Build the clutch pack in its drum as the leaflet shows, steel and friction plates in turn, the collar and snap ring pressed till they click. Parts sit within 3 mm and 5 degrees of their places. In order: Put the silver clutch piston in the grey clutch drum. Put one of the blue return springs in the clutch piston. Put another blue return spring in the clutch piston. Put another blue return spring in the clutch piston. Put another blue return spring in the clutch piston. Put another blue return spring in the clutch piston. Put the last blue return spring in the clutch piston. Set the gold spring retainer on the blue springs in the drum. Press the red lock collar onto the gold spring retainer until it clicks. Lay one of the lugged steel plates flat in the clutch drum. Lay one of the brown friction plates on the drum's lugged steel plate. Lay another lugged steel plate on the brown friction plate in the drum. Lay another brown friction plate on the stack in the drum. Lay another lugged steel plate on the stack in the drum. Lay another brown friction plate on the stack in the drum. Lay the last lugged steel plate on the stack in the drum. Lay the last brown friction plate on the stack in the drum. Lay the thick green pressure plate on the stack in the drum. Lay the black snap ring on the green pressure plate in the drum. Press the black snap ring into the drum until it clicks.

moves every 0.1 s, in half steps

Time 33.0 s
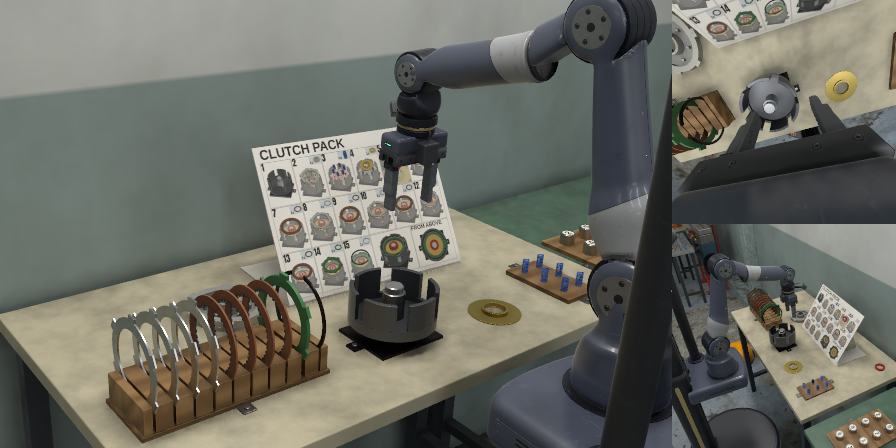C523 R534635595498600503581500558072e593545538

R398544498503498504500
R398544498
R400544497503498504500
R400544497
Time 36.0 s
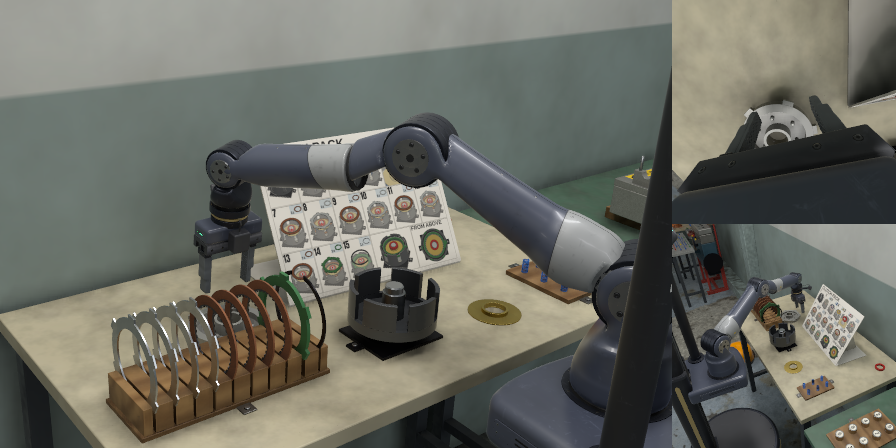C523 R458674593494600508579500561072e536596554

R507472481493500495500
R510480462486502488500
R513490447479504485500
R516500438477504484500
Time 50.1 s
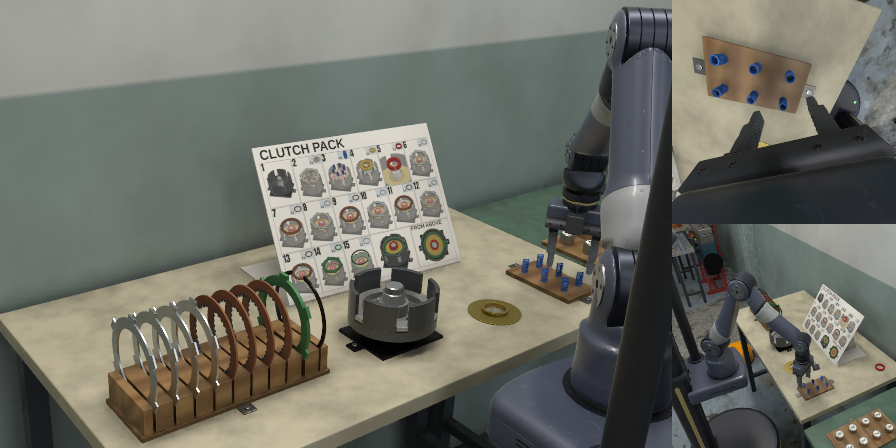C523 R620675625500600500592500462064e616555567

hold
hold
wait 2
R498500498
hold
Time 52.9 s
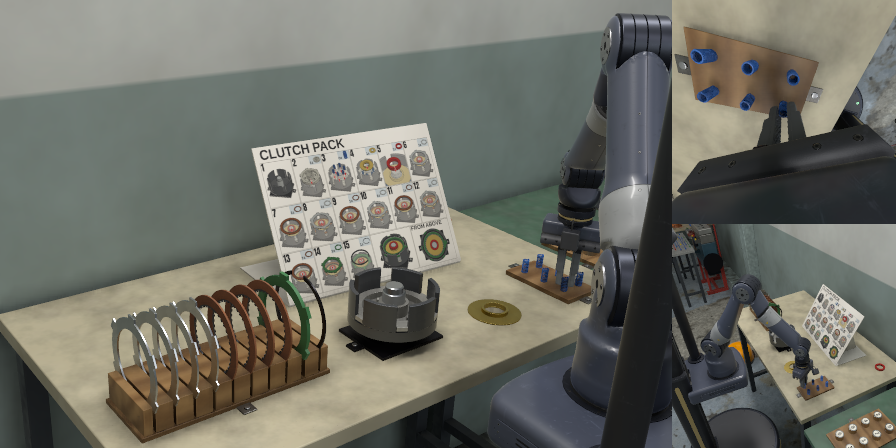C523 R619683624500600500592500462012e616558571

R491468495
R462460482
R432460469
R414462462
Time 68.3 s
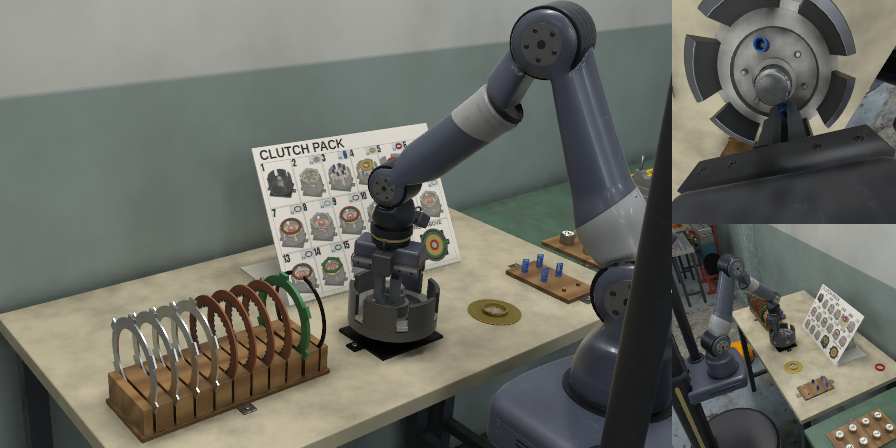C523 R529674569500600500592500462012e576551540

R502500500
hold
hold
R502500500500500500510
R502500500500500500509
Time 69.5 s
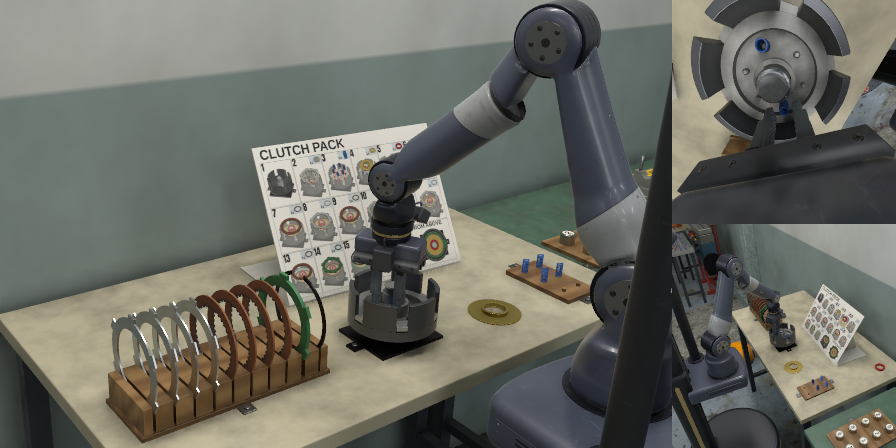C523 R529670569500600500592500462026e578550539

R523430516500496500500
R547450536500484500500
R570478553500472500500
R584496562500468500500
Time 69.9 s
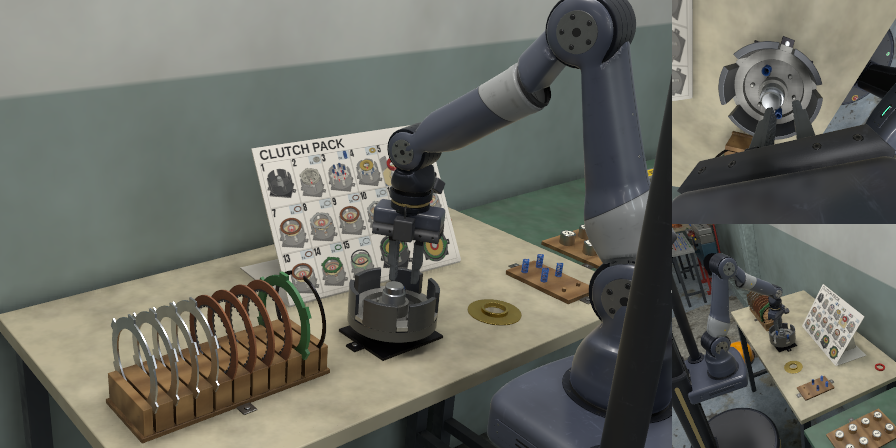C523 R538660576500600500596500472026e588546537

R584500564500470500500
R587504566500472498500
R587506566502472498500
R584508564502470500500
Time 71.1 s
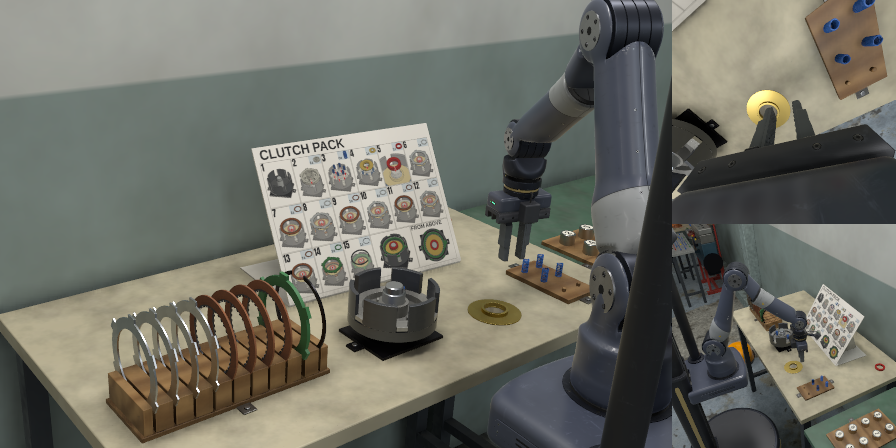C523 R592667618499600500592501540026e604551558

R582520563500470498500
R577522558502472498500
R565522549502476500500
R545522537502484500500
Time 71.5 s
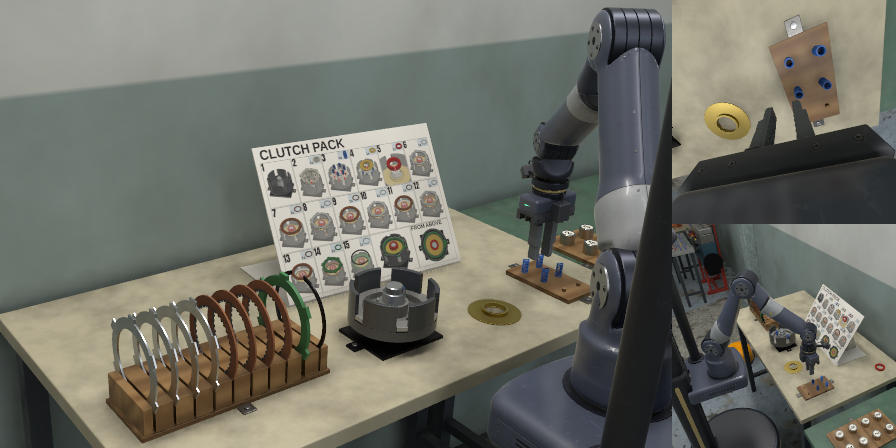C523 R608672631500600500582501558026e611556569

R528522521
R514512510500498498500
R505504503
hold
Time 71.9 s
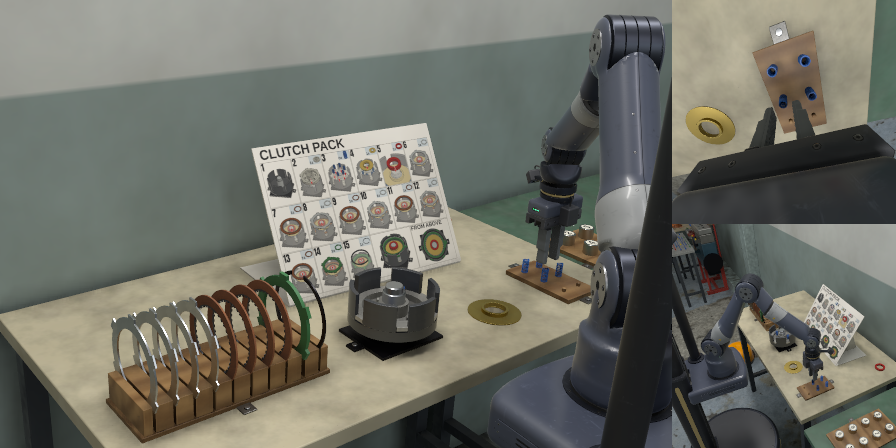C523 R612675634500600499580500560026e612559573

R500498498502500500500
R500498498
hold
hold
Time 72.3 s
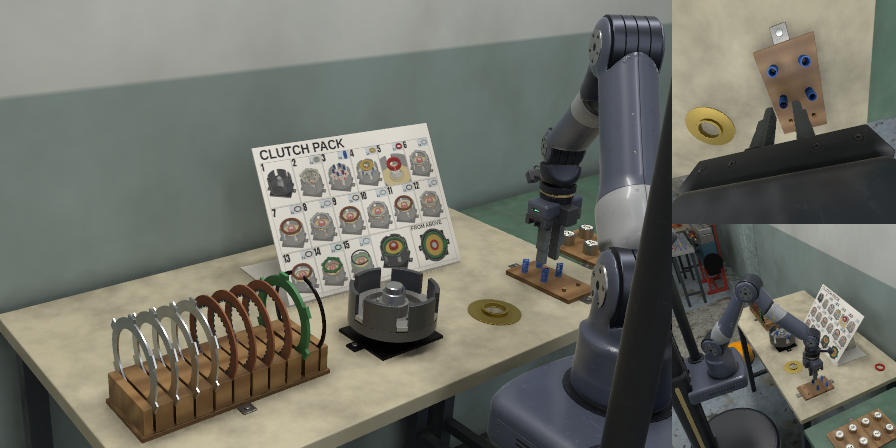C523 R612675634500600500580500560026e612559572

hold
hold
R499500496
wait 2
R500498500
hold
R500504500
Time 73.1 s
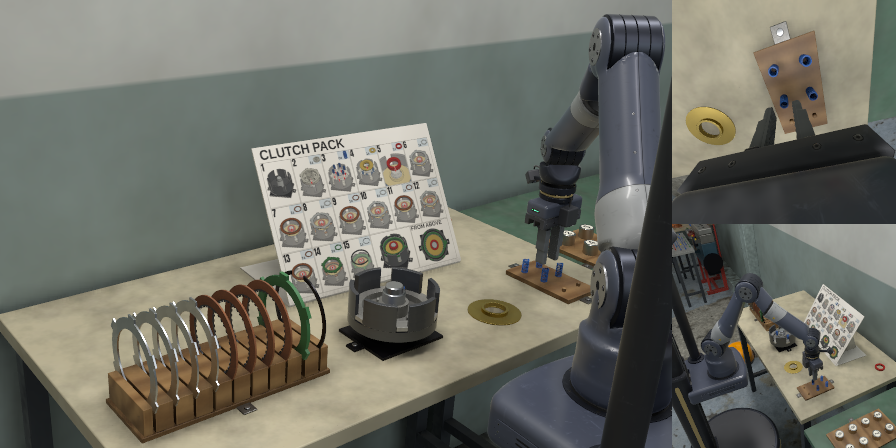C523 R612675634500600500580500560026e612559572

R500512498
R500520498
R502526498
R502528498
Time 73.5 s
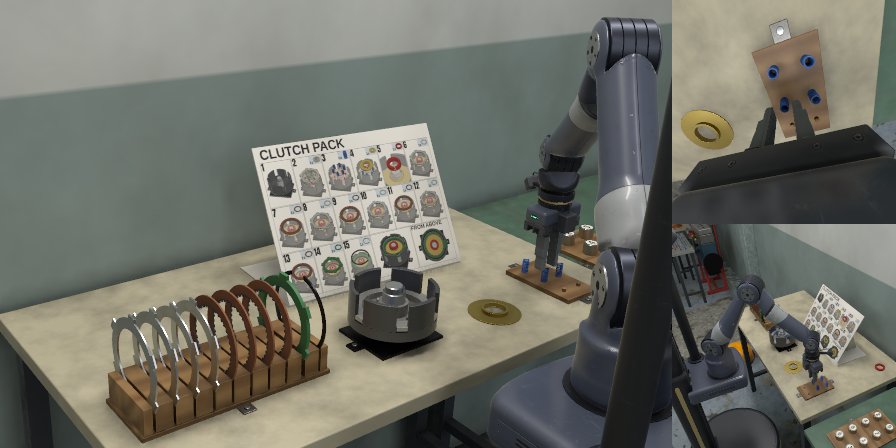C523 R612679633500600500580500560026e612560574

R500524498
R500514500
R500506500
hold
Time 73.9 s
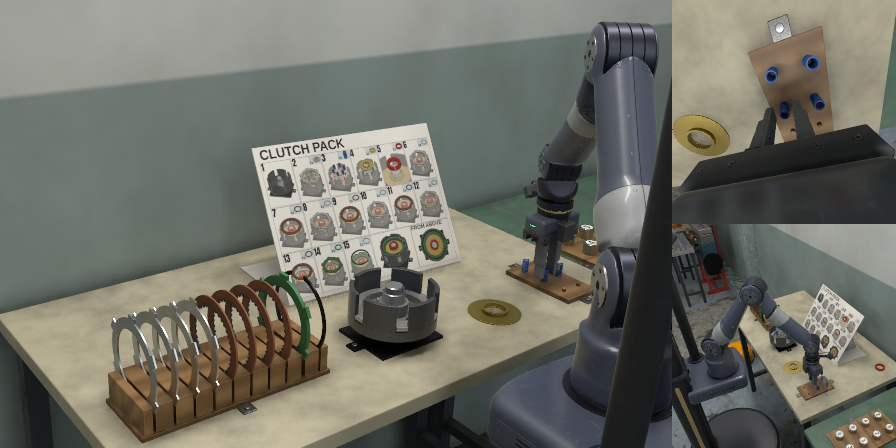C523 R612683633500600500580500560026e612562577

hold
hold
R502498498500500500474
hold
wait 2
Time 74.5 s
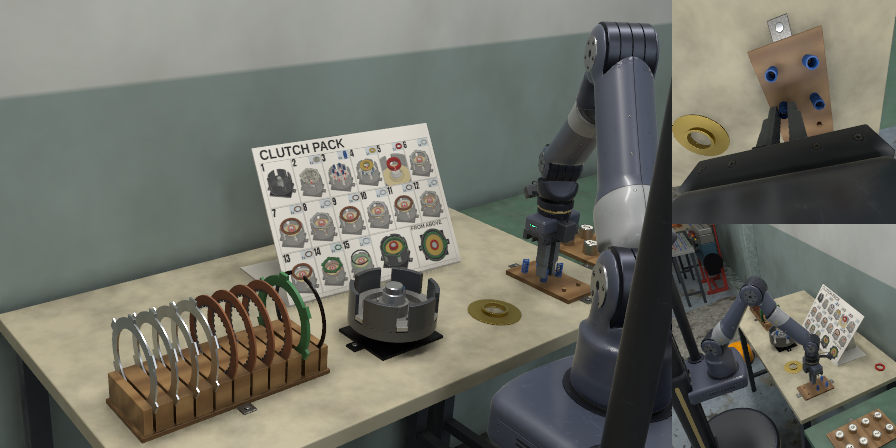C523 R612683633500600500580500560014e612562576

hold
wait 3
R498484498
R491470495
R466460480
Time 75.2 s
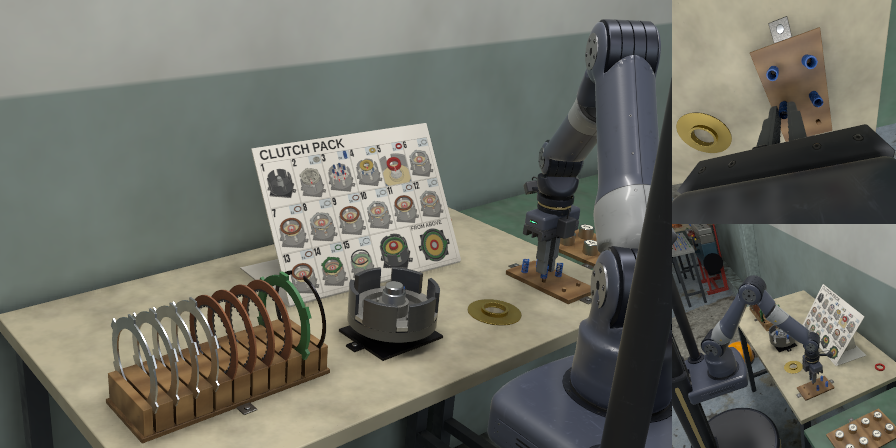C523 R611680633500600500580500560013e612560575

R439458466
R421460455
R416466452
R414466450
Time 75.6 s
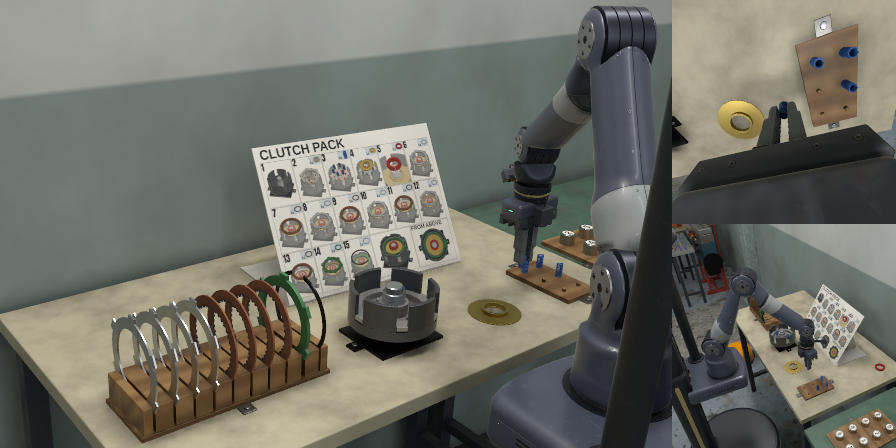C523 R596672625501600500580499560013e605554565

R414466452
R414466452
R414466452
R414466452
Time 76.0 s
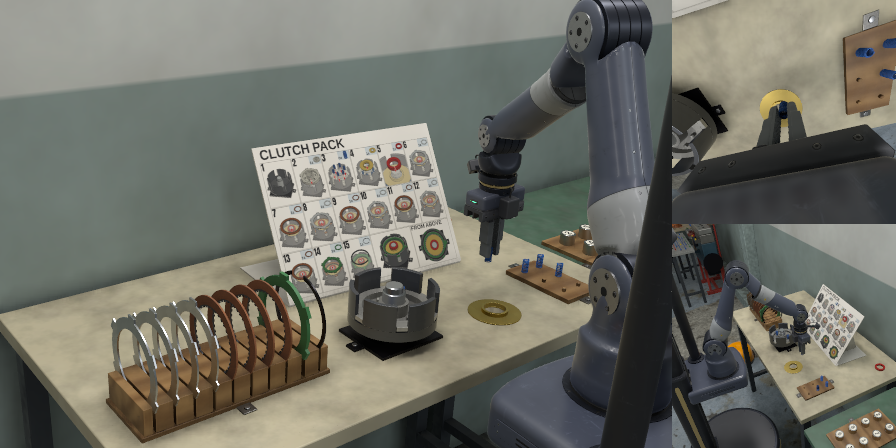C523 R577664614501600500580499560013e598550555

R414466452
R414470452
R412472450
R412480450
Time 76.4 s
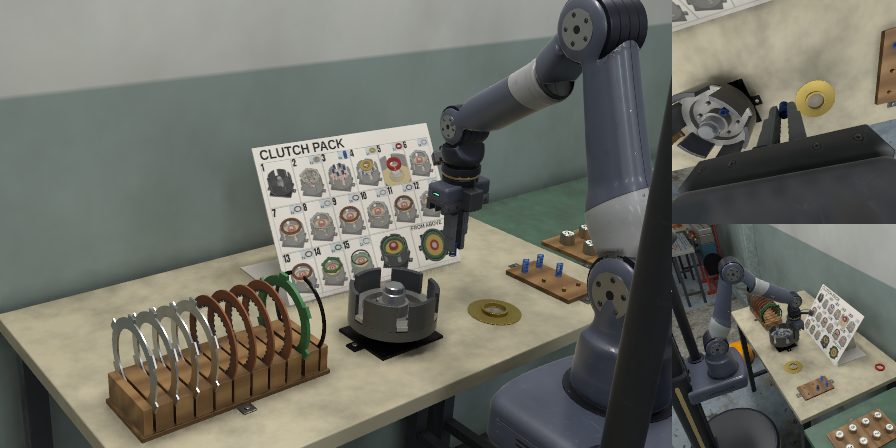C523 R558658604501600500580499560013e593548548

R410484449
R410492449
R410498451
R412504452501498504500
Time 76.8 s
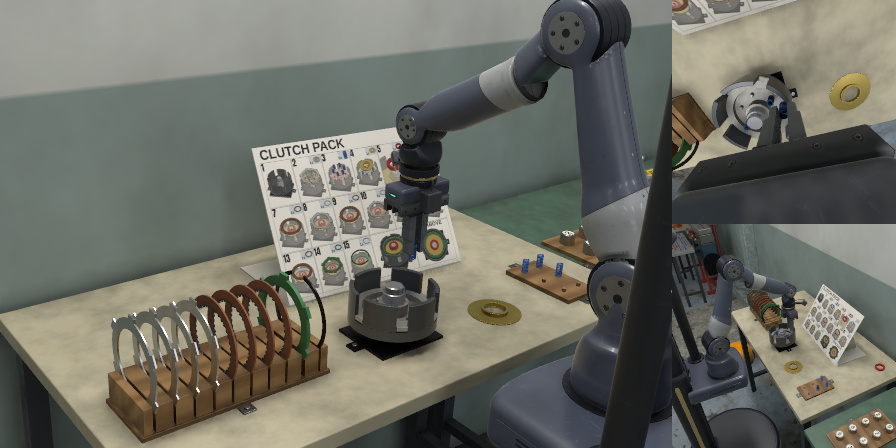C523 R538656593501600500580499560013e586548544

R421514455
R450540472498500502500
R480566489
R496562499
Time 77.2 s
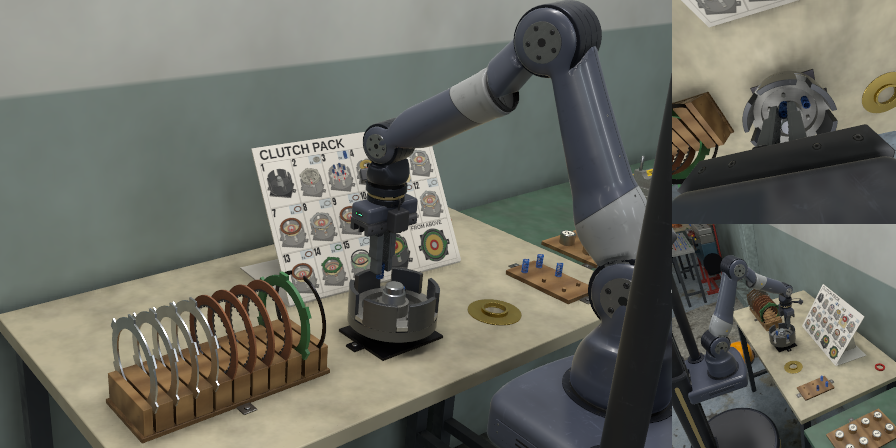C523 R526664586500600500579500561013e577552546

R502540500
R504518499
hold
hold
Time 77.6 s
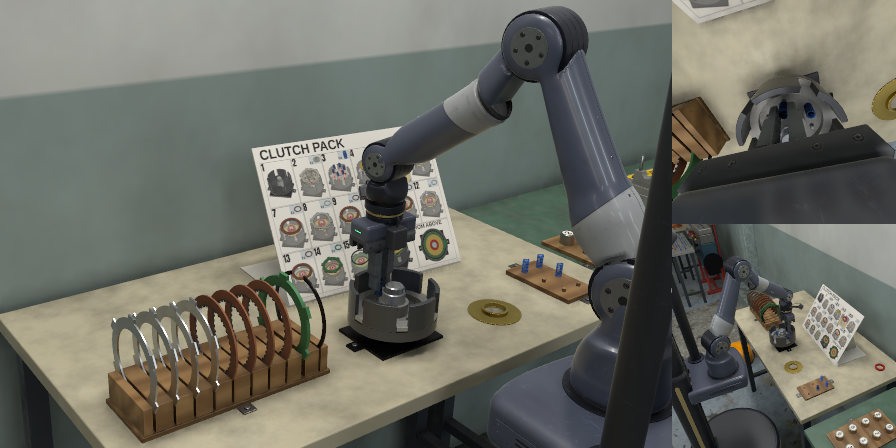C523 R526670586500600500579500561013e575554548

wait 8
R502500500
R502502500
R502504500
R502508500
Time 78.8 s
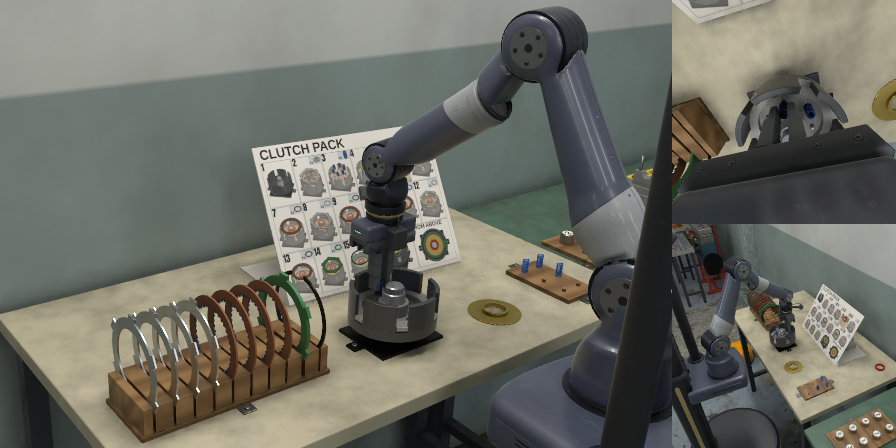C523 R526670586500600500579500561013e575554548

R502510500
R502510500
R502510500
R502512500
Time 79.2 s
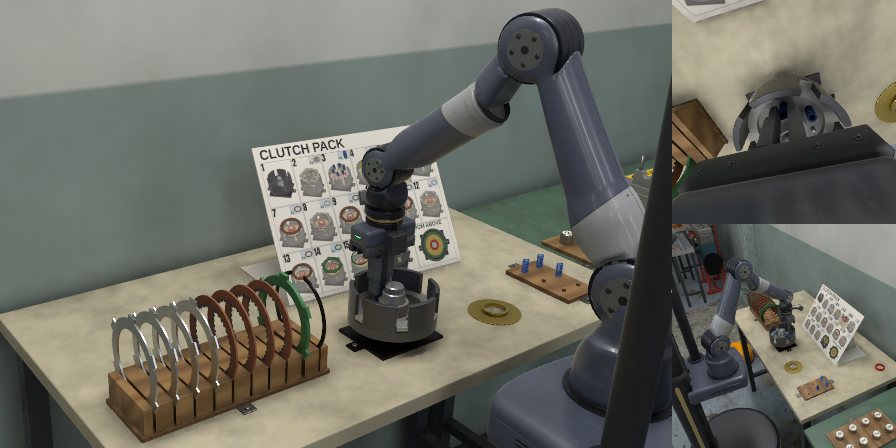C523 R526673586500600500579500561013e574555549

R502508500
hold
hold
R502498500500500500510
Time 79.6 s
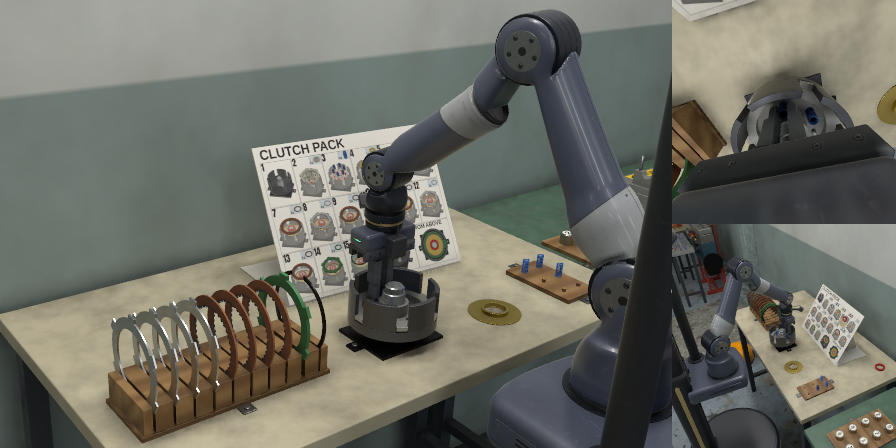C523 R526674586500600500579500561013e573556549

R502498500500500500508
hold
hold
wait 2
R502484500500500500505
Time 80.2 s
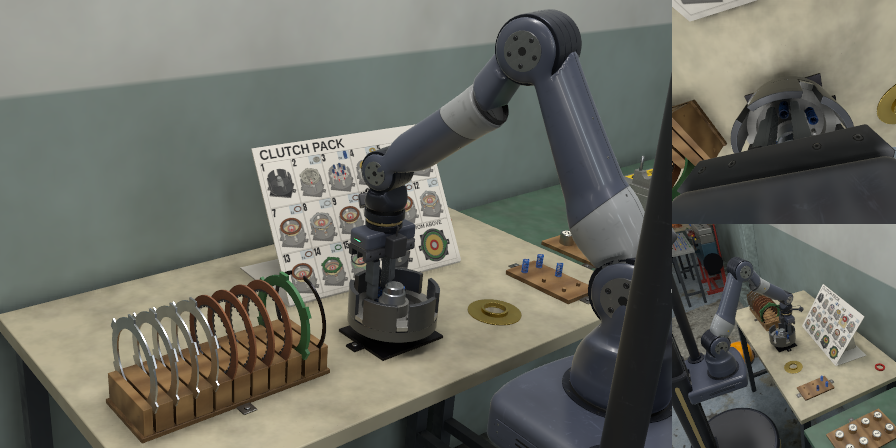C523 R526674586500600500579500561021e573556549

R504464501
R514440508
R529430515
R556450531
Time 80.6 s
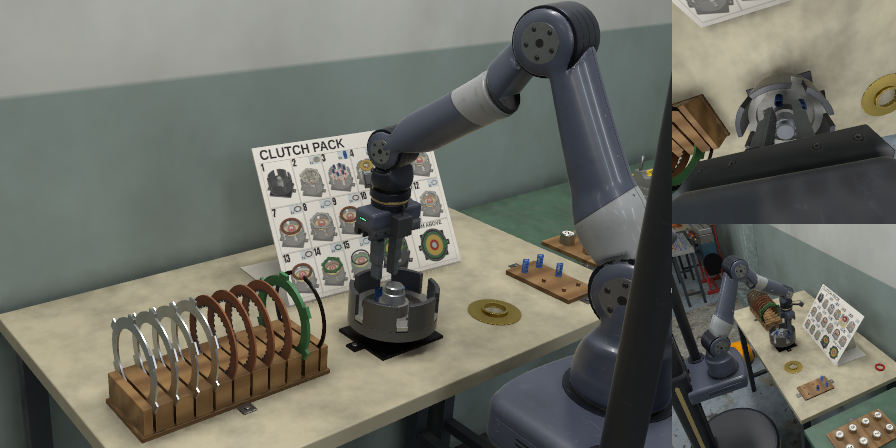C523 R529663588500600500579500561026e580551546

R581480545
R592498551
R594502553
R594506553
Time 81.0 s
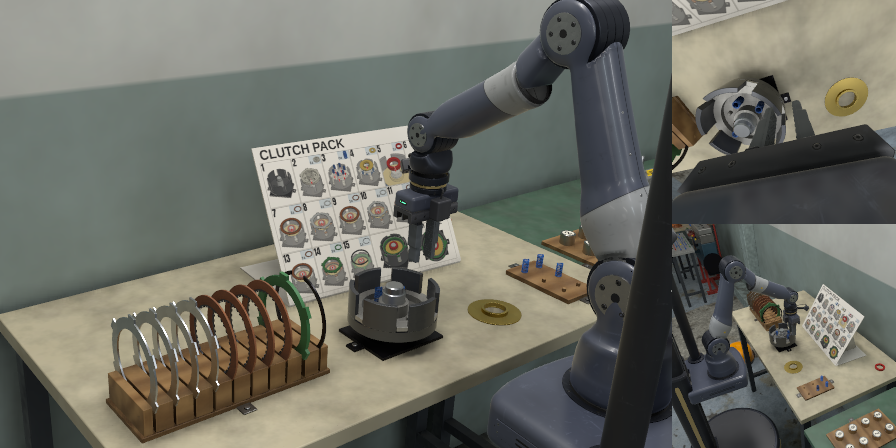C523 R548660599499600499579501561026e589549548

R594508553
R594510553
R594512553
R592514553
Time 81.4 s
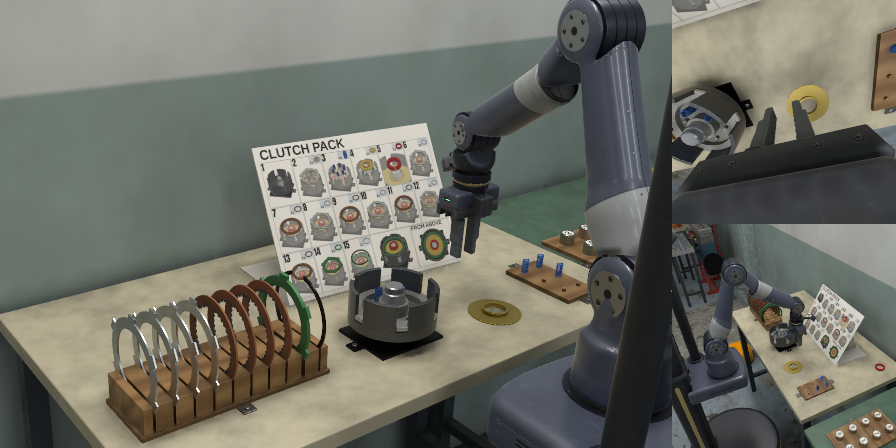C523 R568663610499600499579501561026e596549553

R592516553502500498500
R592516553
R592514551
R592516551
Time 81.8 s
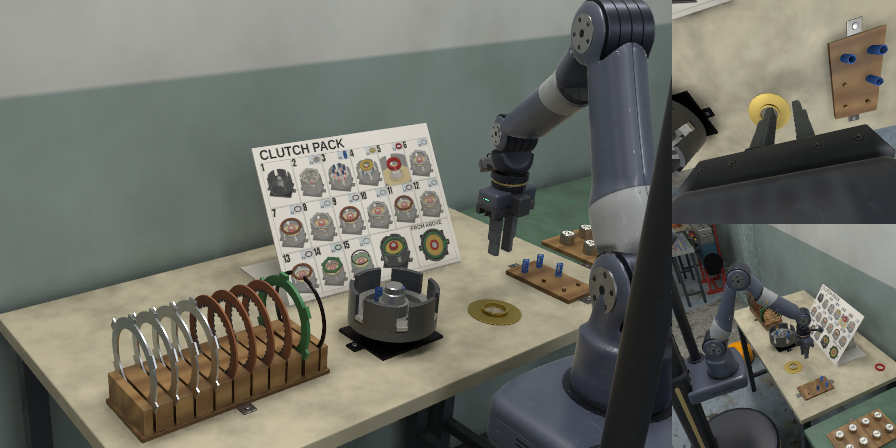C523 R587666621500600500579501561026e602552560

R592516553
R590514551
R592516551
R588518550
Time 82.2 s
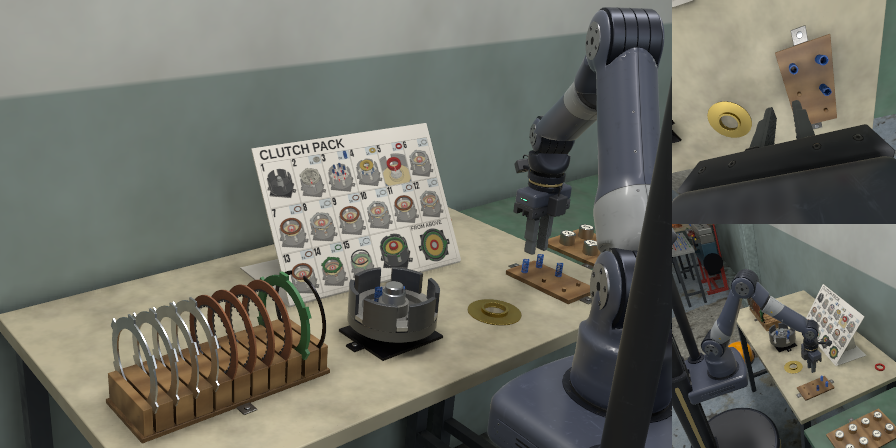C523 R607670633500600500579501561026e610556569

R581522545
R558522532
R536520518
R516512507
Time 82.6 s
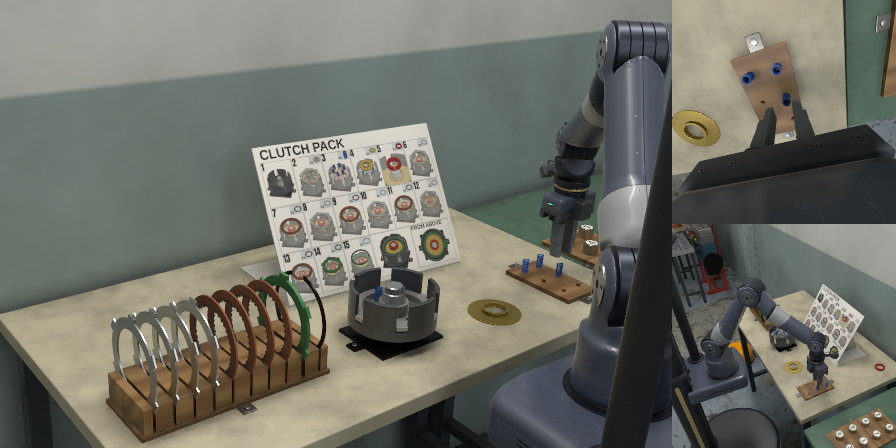C523 R620674640500600500579501561026e616561576

hold
hold
hold
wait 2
R498500498
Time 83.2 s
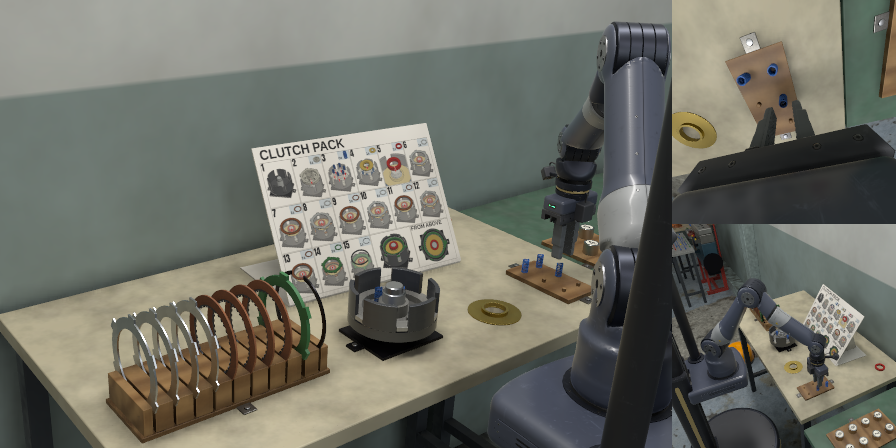C523 R621675640500600500579500561026e617562576

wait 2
R500498498
hold
R500500498
R500508500
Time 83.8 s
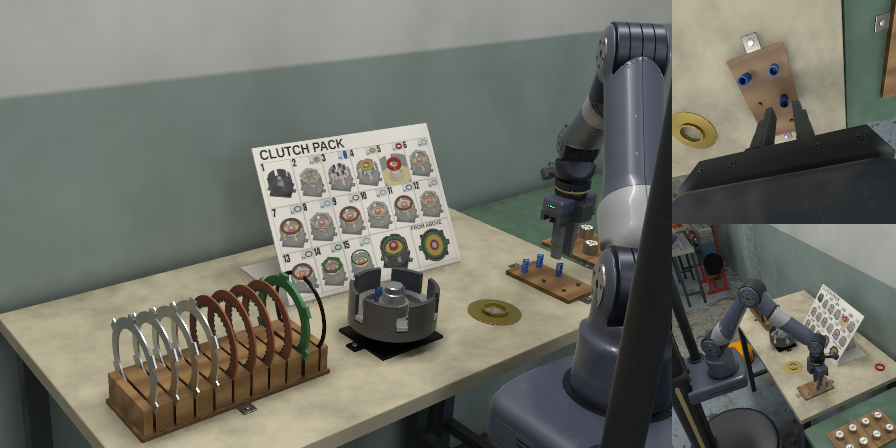C523 R621675640500600500579500561026e616562576

R500516500
R500524500
R500528498
R500526498
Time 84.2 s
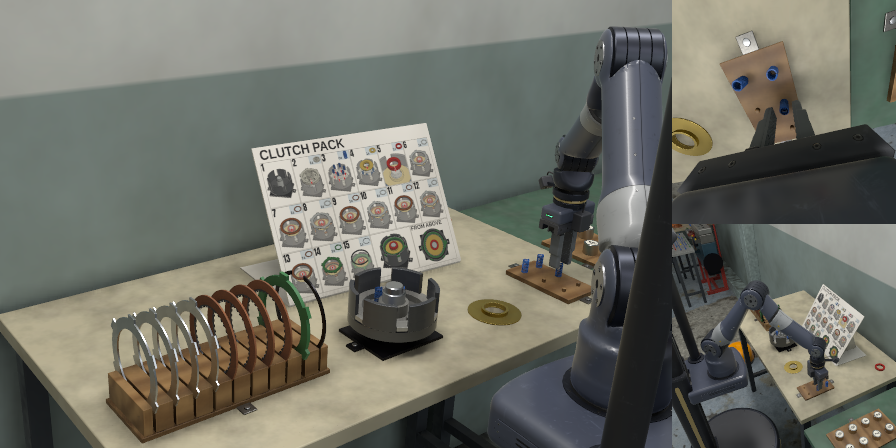C523 R620681640500600500579500561026e617564579

R500518498
R500508500
R500502500
hold
hold
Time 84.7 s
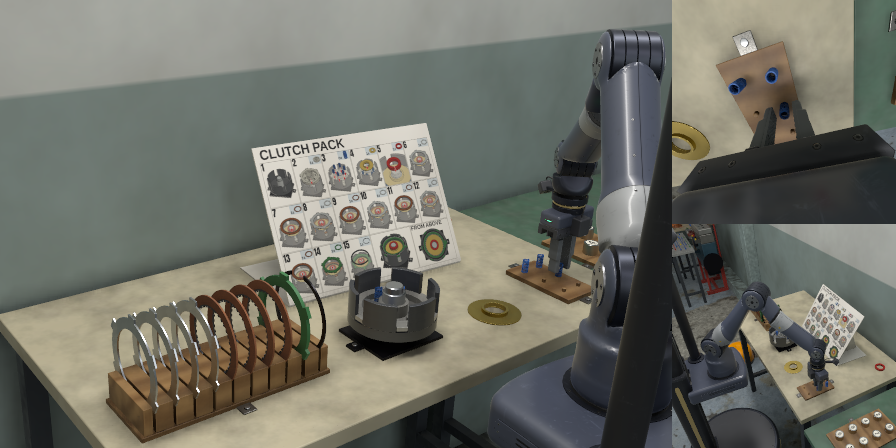C523 R620683641500600500579500561026e617565580

R500500498500500500474
hold
hold
hold
